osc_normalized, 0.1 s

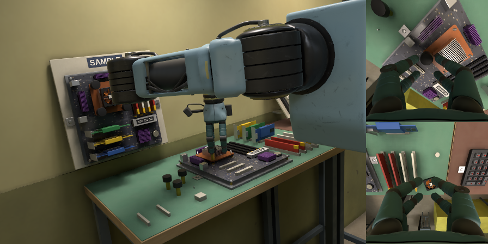R 385 -326 126, 0 0 -100, 0 -100 0, 16, tips 19 -16 131, 19 16 131, -19 16 131, -19 -17 131. L 427 49 74, 0 0 -100, 74 -68 0, 30, tips 19 23 131, 19 -23 131, -19 -23 131, -19 23 131. Base. Camera -227 592 350, 82 -54 -22, -57 -82 -11

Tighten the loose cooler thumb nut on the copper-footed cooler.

[0.000, 0.000, 0.000, 0.000, 0.000, 0.000, 0.71, 0.000, 0.000, 0.000, 0.000, 0.000, 0.000, 0.000, 0.000, 0.000, 0.000, 0.000, 0.000, 0.028, -0.002, 0.001, -0.012, -0.002, 0.358, 0.48, 0.000, 0.000, 0.000, 0.000, 0.000, 0.000, 0.000, 0.000, 0.000, 0.000, 0.000, 0.000, 0.000, 0.000, 0.000]
